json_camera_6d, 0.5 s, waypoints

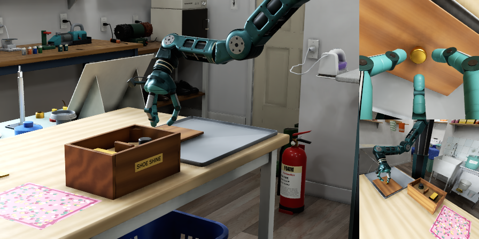R -62 4 1902, -1 97 23, 59 -18 79, 43, tips 0 -30 152, 26 15 153, -26 15 153. Base. Camera 512, 1 -97 -23
{"arm": {"position": [-0.062, 0.004, 1.902], "rotation": [-0.807, -0.145, 0.572, 0.590, -0.178, 0.787], "gripper": 0.043, "thumb": [0.000, -0.030, 0.152], "index": [0.026, 0.015, 0.153], "middle": [-0.026, 0.015, 0.153]}, "base": [0.000, 0.000, 0.000]}

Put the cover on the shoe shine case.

{"arm": {"position": [-0.062, 0.025, 1.906], "rotation": [-0.807, -0.147, 0.572, 0.591, -0.178, 0.787], "gripper": 0.036, "thumb": [0.000, -0.028, 0.152], "index": [0.022, 0.013, 0.152], "middle": [-0.022, 0.013, 0.152]}, "base": [0.000, 0.000, 0.000]}
